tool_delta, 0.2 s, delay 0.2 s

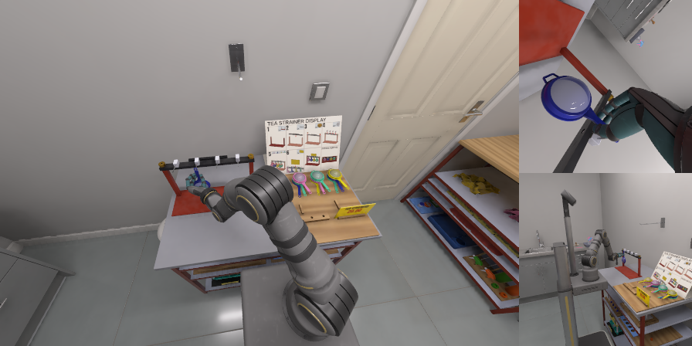R -256 536 478, -16 2 99, -99 -2 -16, 10, tips 12 27 105, 18 49 106, 3 50 105. Base. Head -8 47. Camera 1554, 0 73 68, 100 0 0

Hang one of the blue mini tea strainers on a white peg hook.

R505500534500499500490t501512496i499491497m500496498 B500500500
